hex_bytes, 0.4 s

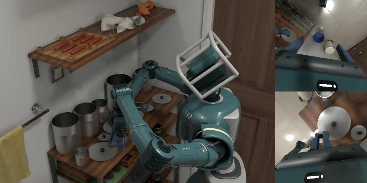R -149 1082 1366, -32 92 -20, -52 0 86, 13. L -74 846 1091, 0 100 0, -7 0 -100, 110. Base. Camera 1176, -1 50 86, 100 2 0

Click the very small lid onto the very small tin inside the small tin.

4499876C67B9803881FFF800800800800800800000800800800
